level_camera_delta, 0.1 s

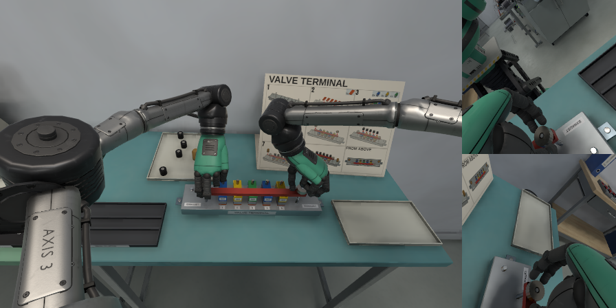R 202 442 358, -1 100 -1, 94 1 -33, 29, tips 7 25 124, 26 67 125, 6 71 125, -10 41 58, -22 40 53. L -46 443 354, 1 100 -1, 3 1 100, 27, tips 21 -26 124, 23 -70 125, 5 -66 124, -9 -40 58, -22 -41 53. Base. Camera 535, 3 68 73, 100 -4 0

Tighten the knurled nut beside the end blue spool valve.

R500500500500500500501t504498500i499501500m500498500r500500502l500500503 L500500500500500500501t497501500i500502500m500498500r500500503l500500502 B500500500
